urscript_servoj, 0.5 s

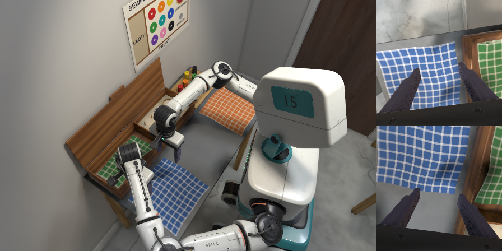R joints 111 4 -94 76 -69 93 -5, 453 34 129, 0 0 -100, 97 -24 0, 77. L joints 105 38 -87 87 101 -102 -53, 500 203 128, 1 0 -100, 97 -24 1, 77. Torso joints 205. Base. Camera 202 528 1107, 19 -55 -81, -94 -34 1
servoj([1.9457, 0.0726, -1.6344, 1.3190, -1.2016, 1.6295, -0.0850]) # right
rq_move(101) # right
servoj([1.8321, 0.6614, -1.5202, 1.5195, 1.7606, -1.7869, -0.9302]) # left
rq_move(101) # left
set_torso([0.205])
set_base([0.000, 0.000, 0.0000])

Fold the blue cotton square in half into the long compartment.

servoj([1.9328, 0.0670, -1.6402, 1.5112, -1.2036, 1.5507, 0.0970]) # right
servoj([1.7930, 0.8219, -1.5127, 1.7808, 1.7660, -1.7551, -0.8330]) # left
set_torso([0.204])
